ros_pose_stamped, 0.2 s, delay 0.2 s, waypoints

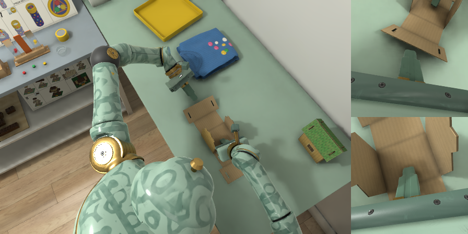R 477 158 17, 16 60 -79, 97 -24 0, 0. L 503 376 35, 12 -81 -57, -99 -15 0, 0. Base. Camera 136 -85 1058, 22 38 -90, 81 -59 -5
right_pose: {position: {x: 0.4765, y: 0.1575, z: 0.0172}, orientation: {x: -0.745, y: -0.581, z: -0.260, w: 0.199}}
right_gripper: {position: 0.0000}
left_pose: {position: {x: 0.5026, y: 0.3763, z: 0.0349}, orientation: {x: 0.670, y: -0.578, z: 0.353, w: 0.303}}
left_gripper: {position: 0.0000}
base: {forward: 0.0000, left: 0.0000, turn_left: 0.000}

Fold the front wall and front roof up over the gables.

right_pose: {position: {x: 0.4762, y: 0.1580, z: 0.0108}, orientation: {x: -0.744, y: -0.585, z: -0.255, w: 0.199}}
right_gripper: {position: 0.0001}
left_pose: {position: {x: 0.5022, y: 0.3664, z: 0.0194}, orientation: {x: 0.674, y: -0.575, z: 0.354, w: 0.300}}
left_gripper: {position: 0.0001}
base: {forward: -0.0001, left: 0.0000, turn_left: 0.000}
